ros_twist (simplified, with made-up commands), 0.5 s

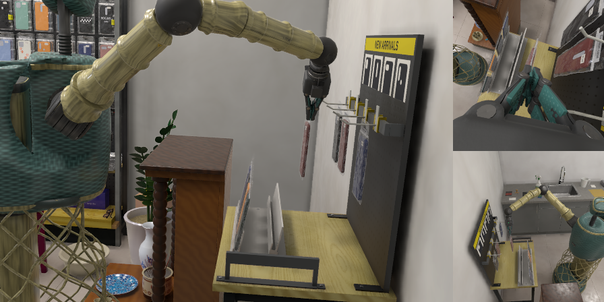R 825 -323 486, 15 48 -86, 94 -34 -3, 1. Base. Camera 96 -1779 717, 28 93 -23, 96 -28 5

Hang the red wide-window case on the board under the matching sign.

twist: {linear: {x: 0.039, y: -0.161, z: 0.044}, angular: {x: -0.02, y: -0.04, z: 0.00}}
gripper: {position: 0.000}
cmd_vel: {linear: {x: 0.000, y: 0.000}, angular: {z: 0.000}}
